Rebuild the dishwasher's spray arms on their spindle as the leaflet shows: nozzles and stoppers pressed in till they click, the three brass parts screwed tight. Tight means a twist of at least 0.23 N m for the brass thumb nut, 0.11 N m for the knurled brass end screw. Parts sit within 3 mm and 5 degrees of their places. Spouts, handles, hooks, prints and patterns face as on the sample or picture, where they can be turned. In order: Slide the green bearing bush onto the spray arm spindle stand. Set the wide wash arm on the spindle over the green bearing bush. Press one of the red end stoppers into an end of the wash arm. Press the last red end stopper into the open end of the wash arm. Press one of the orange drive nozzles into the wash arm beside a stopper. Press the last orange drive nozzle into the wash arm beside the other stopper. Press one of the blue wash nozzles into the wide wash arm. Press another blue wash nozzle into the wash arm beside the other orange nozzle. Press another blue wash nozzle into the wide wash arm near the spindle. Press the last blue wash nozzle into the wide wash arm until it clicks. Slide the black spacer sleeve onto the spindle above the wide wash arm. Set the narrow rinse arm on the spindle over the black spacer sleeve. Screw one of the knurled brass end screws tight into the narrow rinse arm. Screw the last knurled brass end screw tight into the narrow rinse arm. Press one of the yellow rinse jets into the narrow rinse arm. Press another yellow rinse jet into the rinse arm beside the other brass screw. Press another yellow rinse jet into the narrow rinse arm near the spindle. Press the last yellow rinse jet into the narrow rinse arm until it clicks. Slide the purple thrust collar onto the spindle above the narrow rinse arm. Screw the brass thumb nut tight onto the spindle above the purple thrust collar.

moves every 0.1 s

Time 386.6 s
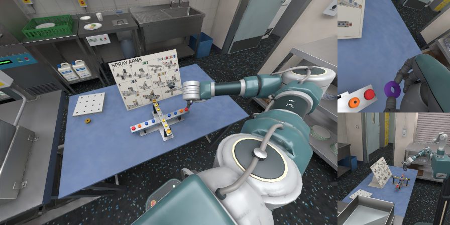C555 R531630356499600501550499586014t517526606i517565608m506545564r490542557l479541552e594557310 E465554

B526536472
B523533474
B521530477
B519527480
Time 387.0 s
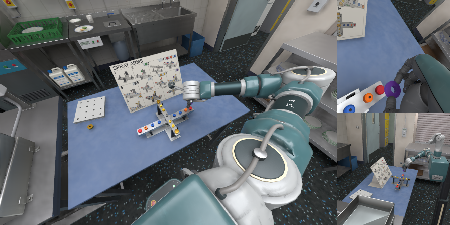C555 R531630355499600501550499587014t517526606i517565608m506545564r490542557l479541552e595557310 E465554

B517524482
B515522484
B513518486
B510515489
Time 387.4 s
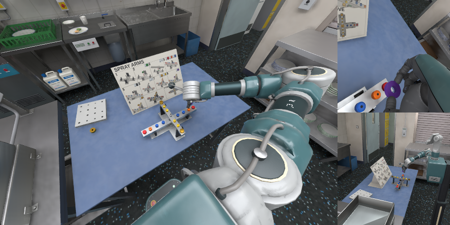C555 R531630355499600501550499586014t517526606i517565608m506545564r490542557l479541552e595557311 E465554

B508511491
B505508494
B503505496
hold
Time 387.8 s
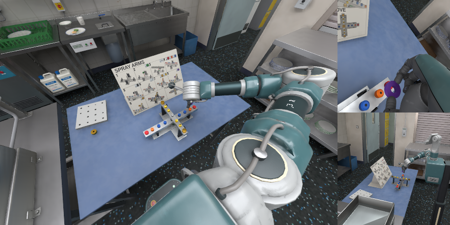C555 R531630355499600501550499587014t517526606i517565608m506545564r490542557l479541552e595557310 E465554

hold
hold
hold
R492497494500501500500
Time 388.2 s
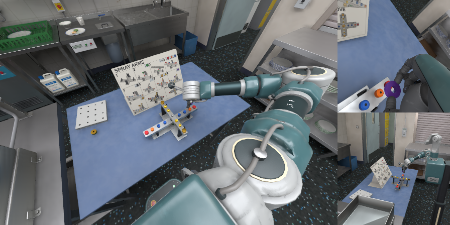C555 R530630355499600501550499587014t517526606i517565608m506545564r490542557l479541552e595557311 E465554

R482495488500502500500
R469496480500502500500
R460498475500503500500
R455497471500504500500
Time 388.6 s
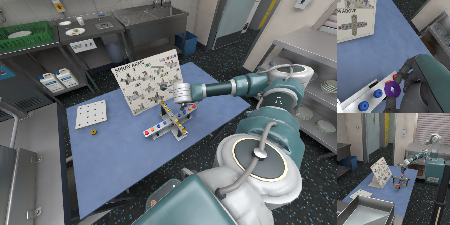C555 R519628349499600501553500585014t517526606i517565608m506545564r490542557l479541552e586560319 E465554

R456495472500505500500
R465495477
R476497483499502500500
R488499490
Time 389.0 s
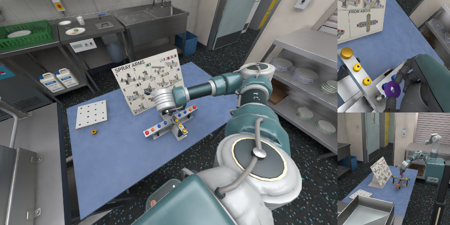C555 R506627339499600501557500582014t517526606i517565608m506545564r490542557l479541552e572565328 E465554

hold
R500499499
hold
hold
